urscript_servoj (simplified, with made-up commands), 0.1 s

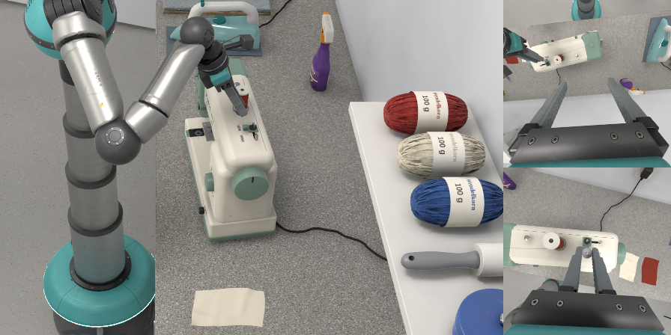R joints 24 57 -15 138 -123 100 41, 370 -228 356, 45 5 -89, 13 -99 0, 18. L joints 129 8 -103 71 129 -97 61, 400 -26 571, 0 0 -100, 0 100 0, 80. Torso joints 537. Camera 197 -1517 1472, 11 70 -71, 99 -8 8
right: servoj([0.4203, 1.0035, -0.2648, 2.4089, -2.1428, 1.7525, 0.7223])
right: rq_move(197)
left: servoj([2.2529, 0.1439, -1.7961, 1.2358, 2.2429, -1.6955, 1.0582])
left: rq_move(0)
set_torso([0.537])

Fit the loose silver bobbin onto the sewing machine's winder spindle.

right: servoj([0.4325, 0.9916, -0.2806, 2.3881, -2.1553, 1.7492, 0.7108])
right: rq_move(255)
left: servoj([2.2522, 0.1434, -1.7966, 1.2343, 2.2425, -1.6957, 1.0570])
